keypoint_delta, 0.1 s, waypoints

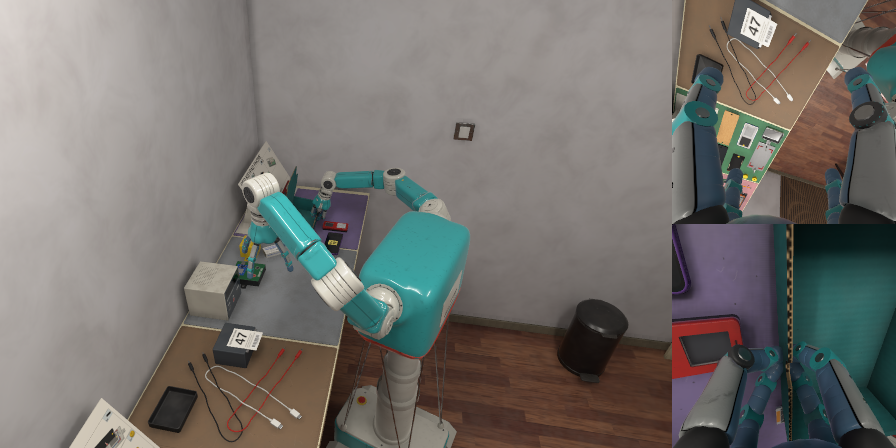R -65 1280 1817, -27 96 4, -55 -19 81, 3, tips 0 -8 122, 8 0 123, 0 9 124, -9 0 123. L -167 819 971, 0 100 0, 49 0 87, 126, tips 0 73 123, 73 0 123, 0 -73 123, -73 0 123. Base. Camera 1319, 1 59 81, 100 -2 0

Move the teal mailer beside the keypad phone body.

R500504499505502497499500506t500496500i503500500m500503499r496500500 L500500501500500499500500499 B500500500
